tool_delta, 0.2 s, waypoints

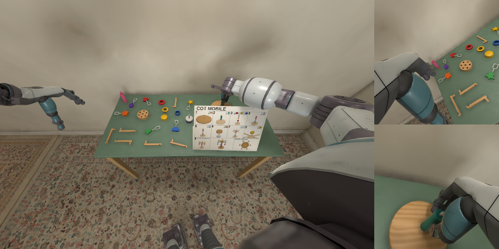R 286 678 715, 0 100 0, 51 0 86, 23, tips 21 37 152, 34 83 154, 8 78 154. L -511 414 362, 0 100 0, -5 0 -100, 119, tips 22 14 152, 30 -130 154, 6 -130 154. Base. Head -20 54. Camera 774, 0 81 59, 100 0 0

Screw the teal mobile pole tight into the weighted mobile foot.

R498501500501501450506t500497500i500503500m500504500 L500500499500500500500 B500500500
